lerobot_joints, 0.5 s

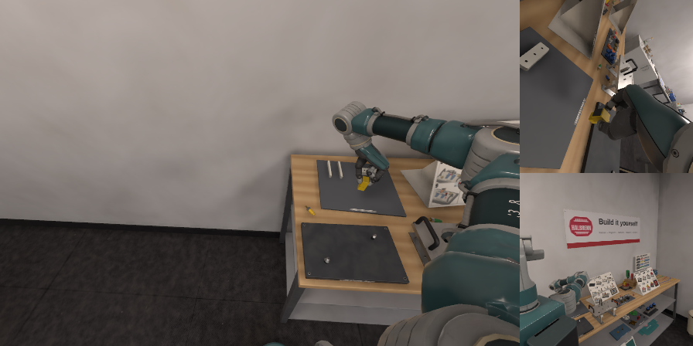R joints 91 66 -109 77 79 -109 132, 428 -500 147, -22 16 -96, -60 -80 0, 6, tips 17 33 124, 17 62 126, 6 45 62, -10 43 56, -22 42 51. Torso joints 823. Base. Head -20 47. Camera 129 -33 664, 64 -23 -73, -34 -94 0
{"j1.pos": 90.7, "j2.pos": 66.4, "j3.pos": -108.9, "j4.pos": 77.4, "j5.pos": 78.6, "j6.pos": -108.8, "j7.pos": 131.6, "grip.pos": 6, "thumb_x.pos": 17.3, "thumb_y.pos": 32.8, "thumb_z.pos": 124.1, "index_x.pos": 17.5, "index_y.pos": 61.8, "index_z.pos": 125.8, "middle_x.pos": 6.3, "middle_y.pos": 45.4, "middle_z.pos": 62.5, "ring_x.pos": -9.9, "ring_y.pos": 43.1, "ring_z.pos": 56.1, "little_x.pos": -21.7, "little_y.pos": 41.6, "little_z.pos": 50.8, "t1.pos": 822.7, "forward.pos": 0.0, "left.pos": 0.0, "turn_left.pos": 0.0, "pan.pos": -20.0, "tilt.pos": 47.0}

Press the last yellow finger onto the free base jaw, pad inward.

{"j1.pos": 98.0, "j2.pos": 82.2, "j3.pos": -107.9, "j4.pos": 100.0, "j5.pos": 54.5, "j6.pos": -101.1, "j7.pos": 122.0, "grip.pos": 0, "thumb_x.pos": 20.0, "thumb_y.pos": 53.2, "thumb_z.pos": 116.3, "index_x.pos": 18.7, "index_y.pos": 42.2, "index_z.pos": 118.2, "middle_x.pos": 6.4, "middle_y.pos": 45.0, "middle_z.pos": 62.8, "ring_x.pos": -10.1, "ring_y.pos": 42.6, "ring_z.pos": 55.8, "little_x.pos": -21.3, "little_y.pos": 41.6, "little_z.pos": 50.7, "t1.pos": 822.7, "forward.pos": -0.1, "left.pos": -0.2, "turn_left.pos": 0.0, "pan.pos": -19.9, "tilt.pos": 47.0}
